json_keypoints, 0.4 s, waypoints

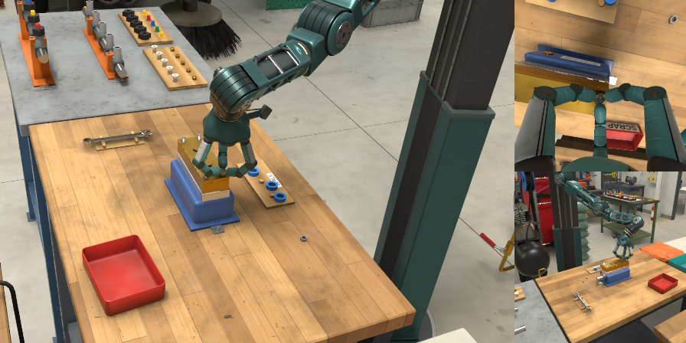R 484 303 119, 0 -5 -100, 1 100 -5, 16, tips 0 -16 136, 14 8 136, -14 8 136. Base. Camera 582 1321 807, -14 -82 -55, -99 10 9
{"arm": {"points": [483.1, 308.9, 239.3, 483.6, 284.9, 120.3, 483.9, 321.2, 118.6], "thumb": [0.0, -16.3, 136.4], "index": [14.2, 8.2, 136.1], "middle": [-14.4, 8.3, 135.8]}, "base": [0.0, 0.0, 0.000]}

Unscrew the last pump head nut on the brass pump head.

{"arm": {"points": [483.9, 308.2, 237.2, 484.0, 285.0, 118.3, 484.0, 319.0, 116.5], "thumb": [0.0, -14.4, 136.4], "index": [13.4, 7.8, 136.0], "middle": [-12.2, 7.2, 136.5]}, "base": [-0.1, 0.0, 0.000]}
